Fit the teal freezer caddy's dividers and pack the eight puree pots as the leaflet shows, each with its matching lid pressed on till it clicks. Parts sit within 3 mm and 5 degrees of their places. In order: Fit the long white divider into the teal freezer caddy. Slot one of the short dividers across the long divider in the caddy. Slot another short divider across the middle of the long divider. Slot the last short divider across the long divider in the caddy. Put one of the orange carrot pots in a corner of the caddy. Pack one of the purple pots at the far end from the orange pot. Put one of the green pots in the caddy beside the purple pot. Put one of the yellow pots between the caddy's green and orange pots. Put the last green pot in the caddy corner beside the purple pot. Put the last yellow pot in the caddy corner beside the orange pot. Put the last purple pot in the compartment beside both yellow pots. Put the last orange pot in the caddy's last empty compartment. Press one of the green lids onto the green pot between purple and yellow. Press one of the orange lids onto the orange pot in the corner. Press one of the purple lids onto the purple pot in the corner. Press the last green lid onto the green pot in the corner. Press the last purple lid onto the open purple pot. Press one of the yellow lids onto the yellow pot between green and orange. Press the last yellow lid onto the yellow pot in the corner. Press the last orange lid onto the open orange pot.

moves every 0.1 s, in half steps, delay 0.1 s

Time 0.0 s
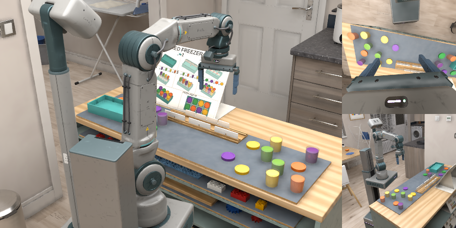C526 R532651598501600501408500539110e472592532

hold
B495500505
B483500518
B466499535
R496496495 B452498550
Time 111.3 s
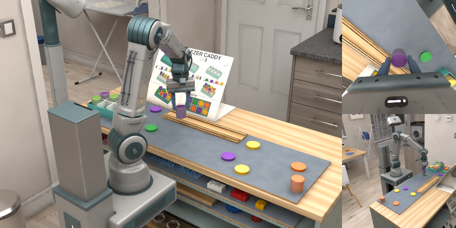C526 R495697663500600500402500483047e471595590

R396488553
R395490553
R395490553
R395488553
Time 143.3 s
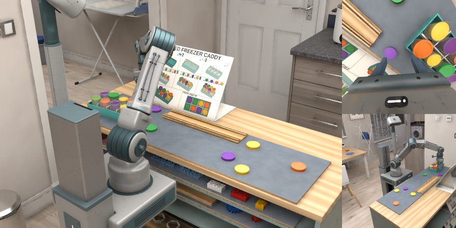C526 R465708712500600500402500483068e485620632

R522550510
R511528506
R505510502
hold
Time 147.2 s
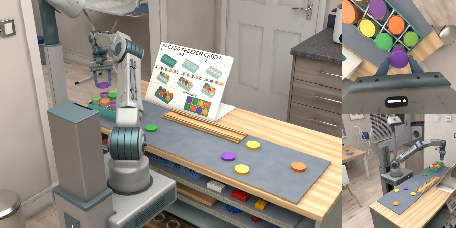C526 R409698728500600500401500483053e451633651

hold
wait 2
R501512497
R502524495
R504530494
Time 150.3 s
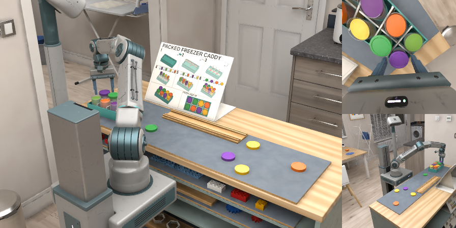C526 R409708727500600500402500483068e452635652

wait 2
R499482498
R504466494
R527460473
R554468445e556440453
R576480425
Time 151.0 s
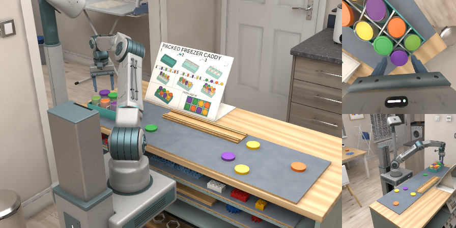C526 R412702724500600500402500483068e457627646

R582494418
R583502415498500501500
R583502415
R584502412
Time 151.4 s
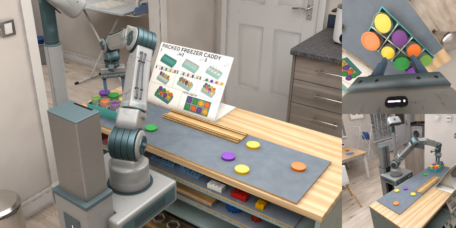C526 R428701707500600501402500483068e469613630

R584502412e537452416
R583504415e531456416
R583508415
R580522419498500501500
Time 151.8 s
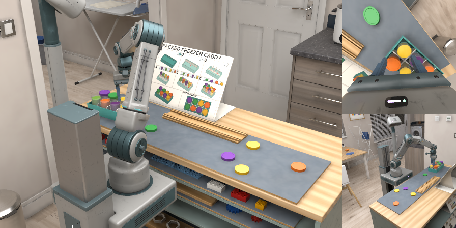C526 R445701690500600501402500483068e474604613

R574540421
R570554427
R565560434
R553552446
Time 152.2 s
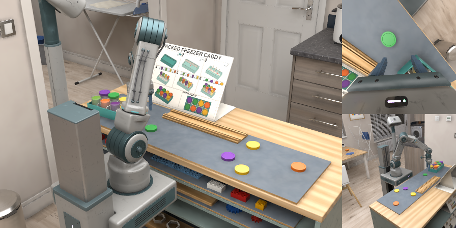C526 R460710674500600500402500482068e476600603

R539540461
R521520478
hold
R500500500
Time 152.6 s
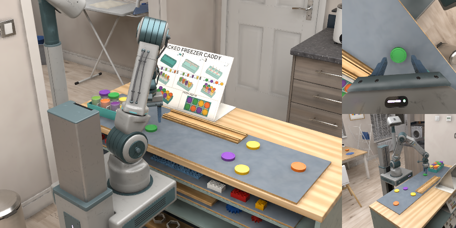C526 R467717667500600500402500482068e477600601

hold
hold
hold
R501516502
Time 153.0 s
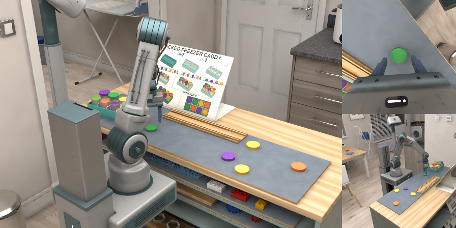C526 R467717667500600500402500483068e477600602

R502532504
R502540504
R501534502
R499520498
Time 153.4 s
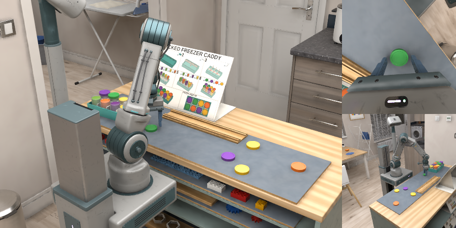C526 R467724668500600500402500483068e480603607

hold
hold
R500498500500500500472
hold
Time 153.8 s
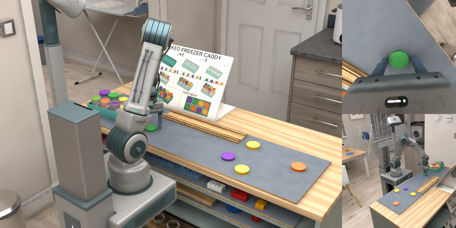C526 R467725667500600500402500483053e480603607

hold
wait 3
R500492500
R497480503
R481452515e489490481
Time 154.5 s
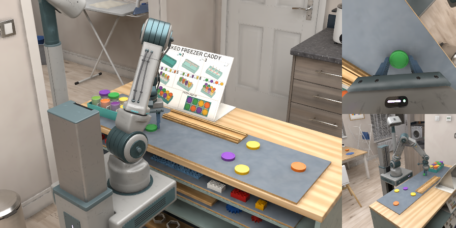C526 R467723668500600500402500482052e480602606

R458430529
R438420543
R427422552
R419434560
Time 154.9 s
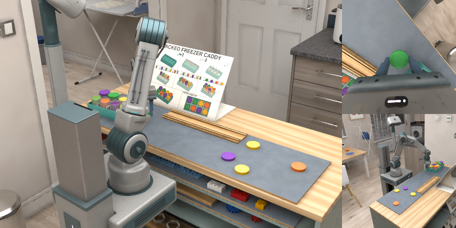C526 R456708676500600500402500483052e475600604

R416448562
R408468565
R404484569
R403494572502500499500
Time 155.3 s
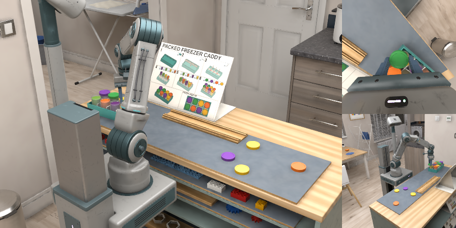C526 R437700689500600499402500483052e471605616

R403496572
R402494570
R402494570e458552578
R402494570
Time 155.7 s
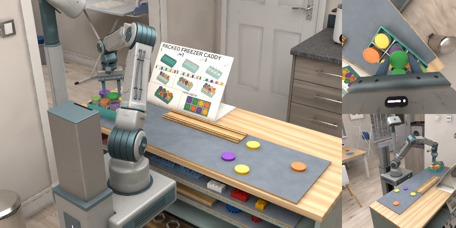C526 R417699703500600500402500483052e463614632

R407496566
R421496555
R444498540
R470498522
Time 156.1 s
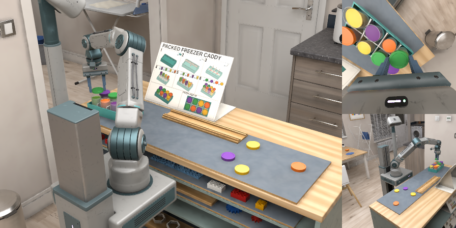C526 R401698715500600500402500483052e452625644

hold
hold
hold
hold
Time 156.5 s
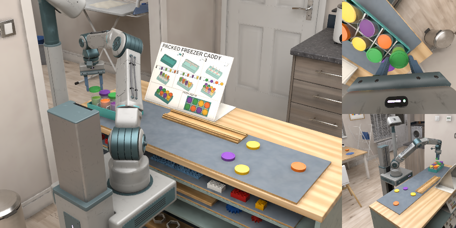C526 R400698716500600500402500483052e451626645

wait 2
R503512497
R505524496
R505532496
R502530499
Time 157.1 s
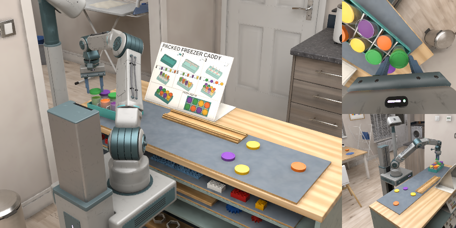C526 R401702715500600500402500483052e451626645

R500524500
R500518500
R502518499
R502522499
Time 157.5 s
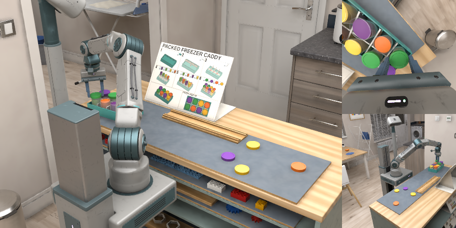C526 R401707715500600500402500483052e451627646

R500524500
R500522500
R500524500
R500520500
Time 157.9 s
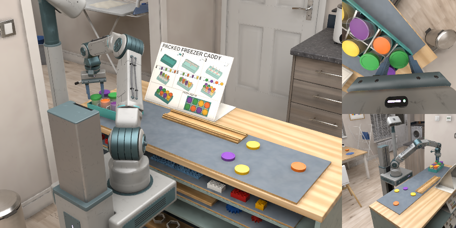C526 R401708715500600501402500483052e451627646

R500510500
R500500500
R500492500
R502484499
hold
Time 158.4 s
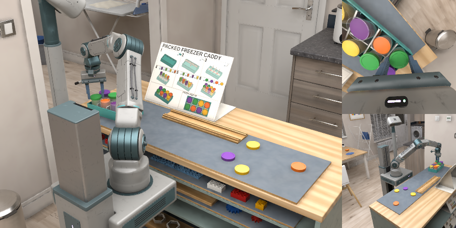C526 R401707715500600500402500483052e451627646

R500492500
hold
hold
hold
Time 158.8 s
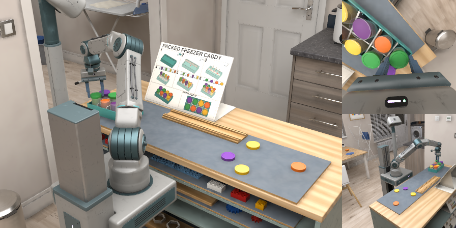C526 R401706715500600500402500483052e451627646

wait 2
R499504498
R499510498
R499512498
R500508500500500500516
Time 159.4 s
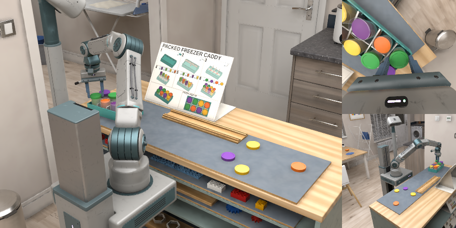C526 R400707715500600500402500483052e451627646

hold
hold
R500500500
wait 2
R500482500e505498498
R505466496e509490491
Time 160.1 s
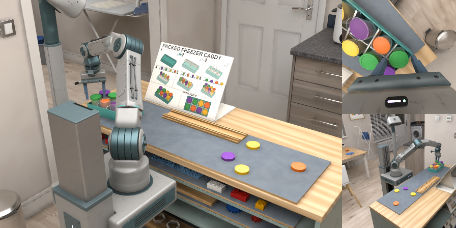C526 R400708715500600500402500483068e451627646

R531460477
R561466455
R584480438
R593494433
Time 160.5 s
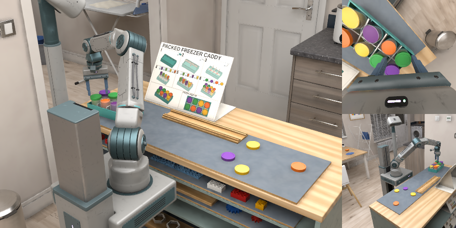C526 R408700709500600500402500483068e459618637

R596502431
R594502430e553452426
R594502430
R594504432
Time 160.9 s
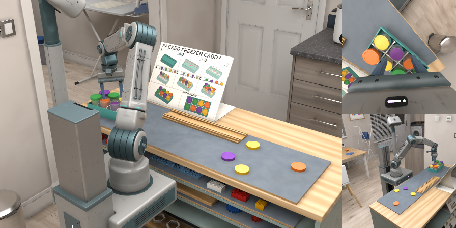C526 R427701695500600501402500483068e469608622

R594504430498500501500
R594506430
R594508432
R594512432
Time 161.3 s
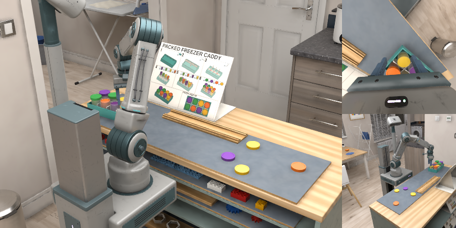C526 R447702681500600501402500483068e472600606

R594514430
R594514430
R592514431
R592514431
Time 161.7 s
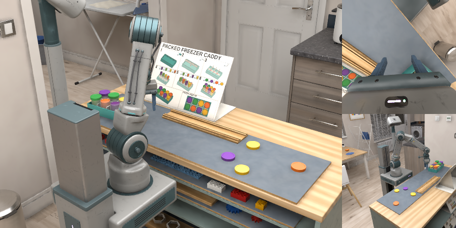C526 R466705667500600501402500482068e470596593

R592514431498500501500
R593514433
R593514433
R592514431500500500500
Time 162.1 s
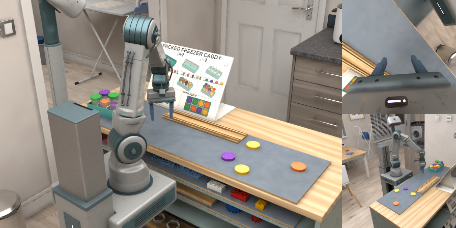C526 R485708653500600500402500482068e468594585

R592514431e509500476
R593514433
R594514432
R593514433
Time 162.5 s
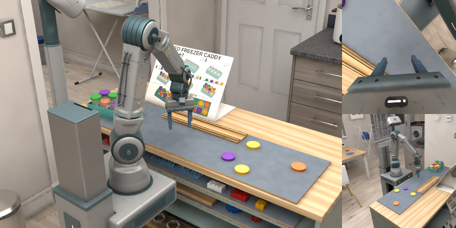C526 R504711639499600500402500482068e470594581

R593514433
R594514432
R594514432
R592514431
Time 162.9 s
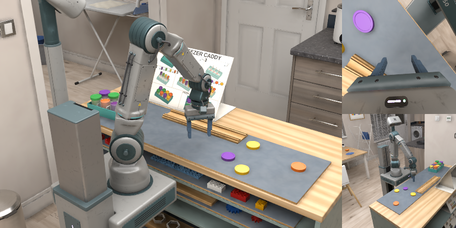C526 R523714624500600500402500482068e479596578

R591514433500500500500
R587514435e555518471
R573512448e547516473
R555508460
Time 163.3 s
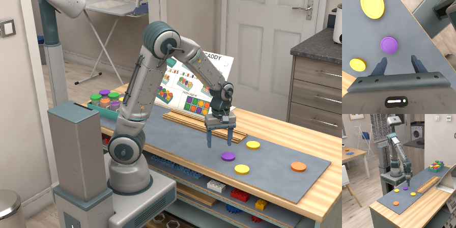C526 R541717611499600501402499482068e489599572

R528504479
hold
hold
hold
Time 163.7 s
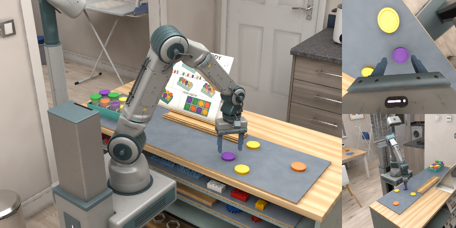C526 R546717607500600500402500482068e491600571

hold
hold
R496514502
R492530501
R494538501
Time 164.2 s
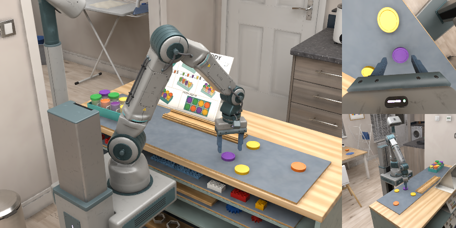C526 R546719607500600500402500482068e493601571

R497532499
R498520501
hold
hold
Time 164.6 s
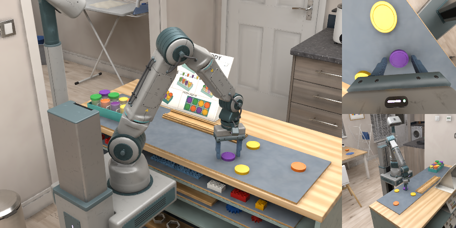C526 R545725607500600500402500482068e496602572

R502498499500500500471
hold
R500500500
hold
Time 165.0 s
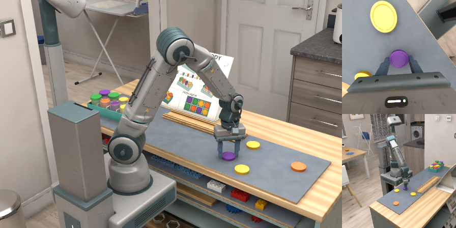C526 R545725607500600500402500482053e496602572

hold
hold
R500492500
R497482503
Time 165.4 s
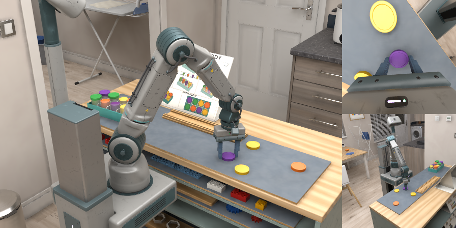C526 R545724607500600500402500482053e495602572

R474468520
R446462541
R423466558
R413476565
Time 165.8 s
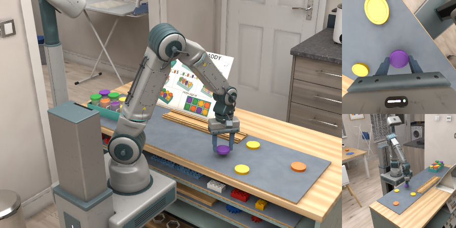C526 R536718614500600500402500482053e486598575

R411484566
R411484566500500500500
R409484567
R410484568
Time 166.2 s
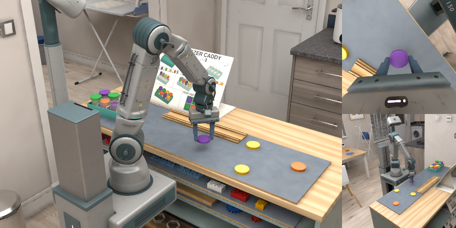C526 R517714628500600500402500482053e475595580

R412486568
R414484567
R412484568
R412484568500500500500
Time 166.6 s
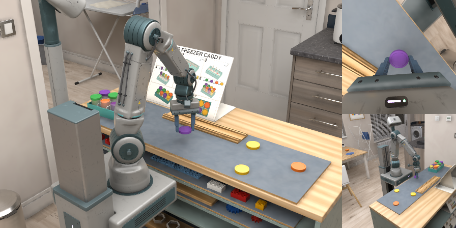C526 R499711642500600500402500482053e469594583

R412484568
R412484568
R412486568e513506525
R412486568e518510531
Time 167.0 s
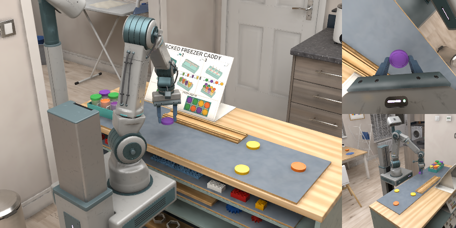C526 R481708656500600500402500482053e469595588

R412484568e517510538
R410484568502500499500e514512546
R410484568
R412486568
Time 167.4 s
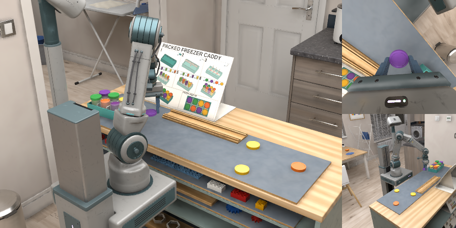C526 R463705670500600500402500483053e473597597

R413484569
R413484569
R412484568
R409486567
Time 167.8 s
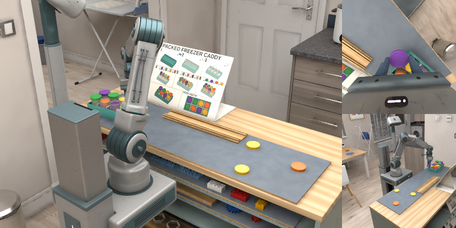C526 R445701684500600500402500483053e473602611

R412486568
R417486565
R431488552502500499500
R451490537
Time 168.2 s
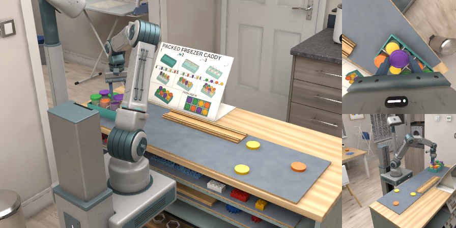C526 R428699697500600500402500483053e468609624

R473494518
hold
hold
hold
